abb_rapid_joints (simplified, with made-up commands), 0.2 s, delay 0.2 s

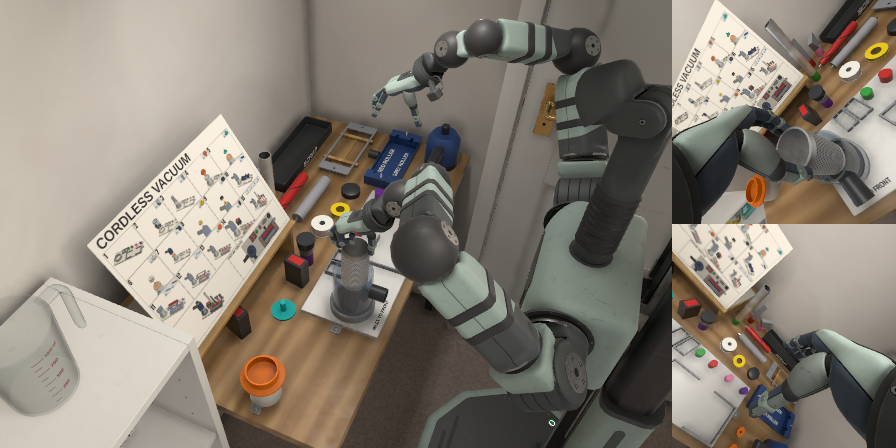R joints 159 42 55 100 74 -21 -36, 487 -255 361, 0 0 -100, 100 0 0, 81, tips 13 -10 103, 18 89 104, 3 90 105, -11 90 102. L joints 137 8 68 109 68 -4 10, 474 8 216, -1 0 -100, -100 -1 1, 53, tips 13 -2 105, 19 -67 105, 5 -68 105, -9 -36 47. Torso joints 613. Base. Camera 174 751 1092, 29 -64 -71, -91 -41 0
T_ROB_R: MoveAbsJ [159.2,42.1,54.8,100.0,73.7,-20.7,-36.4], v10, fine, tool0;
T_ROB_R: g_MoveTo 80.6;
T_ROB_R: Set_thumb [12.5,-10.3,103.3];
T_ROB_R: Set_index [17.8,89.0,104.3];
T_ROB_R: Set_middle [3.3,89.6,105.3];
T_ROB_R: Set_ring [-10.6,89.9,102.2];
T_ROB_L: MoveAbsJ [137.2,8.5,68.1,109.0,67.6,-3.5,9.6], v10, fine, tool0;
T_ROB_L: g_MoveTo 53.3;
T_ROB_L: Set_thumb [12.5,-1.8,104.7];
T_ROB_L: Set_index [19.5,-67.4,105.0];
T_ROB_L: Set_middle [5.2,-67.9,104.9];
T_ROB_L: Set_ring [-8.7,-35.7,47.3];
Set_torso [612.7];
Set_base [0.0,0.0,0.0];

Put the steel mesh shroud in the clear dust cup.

T_ROB_R: MoveAbsJ [159.2,42.2,54.8,100.1,73.8,-20.7,-36.4], v10, fine, tool0;
T_ROB_L: MoveAbsJ [131.5,6.8,64.7,112.0,65.2,4.5,13.6], v150, fine, tool0;
T_ROB_L: g_MoveTo 38.7;
T_ROB_L: Set_thumb [12.7,-11.2,104.9];
T_ROB_L: Set_index [18.9,-62.7,104.5];
T_ROB_L: Set_middle [5.2,-64.1,104.1];
T_ROB_L: Set_ring [-8.7,-35.8,47.2];
Set_base [0.0,-0.1,0.0];
